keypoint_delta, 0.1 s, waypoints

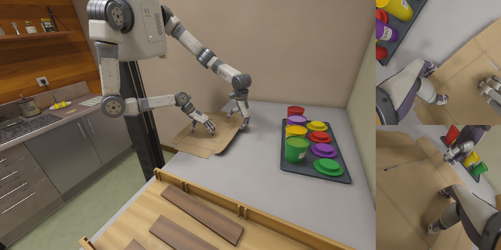R 21 495 821, -4 100 1, 97 4 -23, 96, tips 15 -11 123, 21 106 124, 4 106 123, -13 107 122, -28 104 102. L 200 461 825, -45 81 36, -64 -58 50, 70, tips 15 -6 124, 21 -92 125, 4 -89 125, -13 -90 122, -27 -89 109. Base. Camera 512, -6 48 88, 99 13 0

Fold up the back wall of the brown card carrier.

R499516498489494502489505502t500499500m500500502r500500500 L479476515513517490512501490t500500500i500506501m500501500r500501500l500498499 B500500500
